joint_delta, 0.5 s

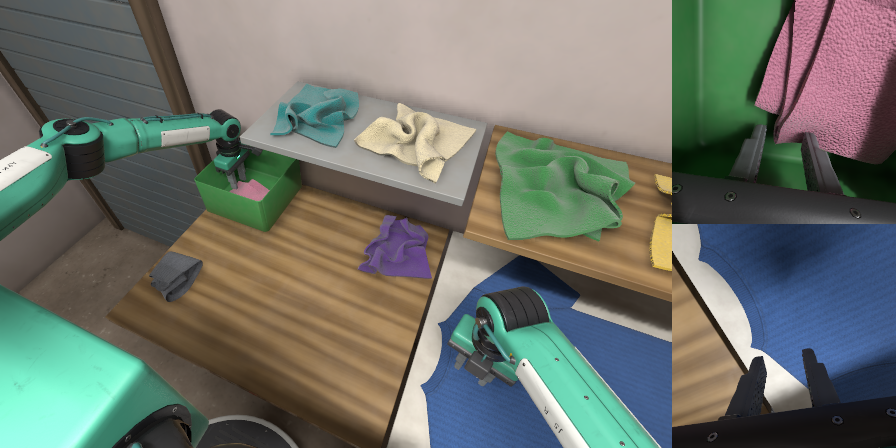R joints 65 85 -80 120 -100 79 -129, 425 -456 139, -1 -1 -100, -26 -97 2, 36. L joints 79 24 -105 41 96 -69 -73, 777 316 31, 0 2 -100, -100 0 0, 36. Torso joints 688. Base. Camera 119 -328 808, 60 27 -75, 41 -91 -1

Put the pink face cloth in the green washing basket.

L496498501496499503498500 B500500500
